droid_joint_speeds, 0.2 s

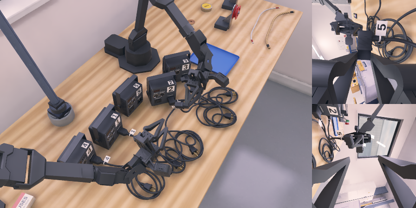R joints 45 46 77 134 59 -58, 444 85 177, 10 97 22, -13 -21 97, 55. L joints 8 13 113 84 64 -41, 459 228 158, 17 -92 -34, 9 36 -93, 22. Camera 700 -362 928, -34 53 -78, 84 54 0

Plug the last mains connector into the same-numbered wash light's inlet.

[0.07, -0.08, 0.13, 0.17, -0.20, -0.07, 0.16, 0.32, -0.08, 0.37, 1.17, -0.30, -0.69, 0.74]
